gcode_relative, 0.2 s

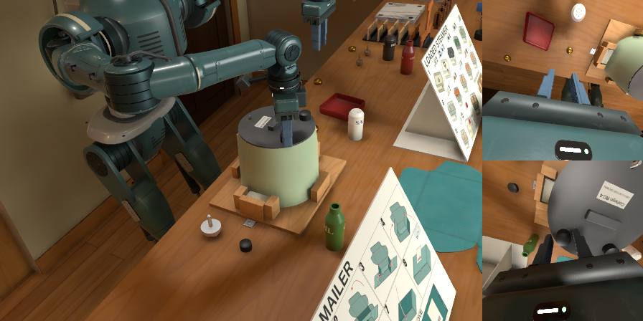R 495 -84 189, 0 0 -100, -53 85 0, 38. L 426 268 255, -1 1 -100, 0 -100 -1, 30. Base. Camera 882 -836 761, -45 66 -60, 86 50 -10

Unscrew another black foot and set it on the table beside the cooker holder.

T1 G91 G1 X0.0 Y0.1 Z0.6 A0.3 B0.3 C-24.8 S38.4
